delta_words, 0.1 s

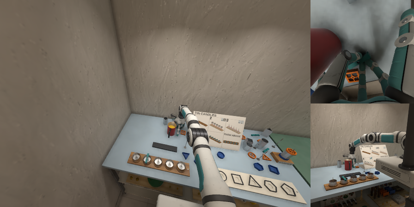R 243 853 735, -6 100 0, 100 6 6, 13, tips 0 -15 146, 111 -36 130, 8 12 146, -8 12 146, -111 -36 131. Base. Camera 1709, 0 59 81, 100 0 0

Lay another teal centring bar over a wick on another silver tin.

R left 1 up 11 close 13t500508495i494502505m496494497r504494497l507502506 B500500500
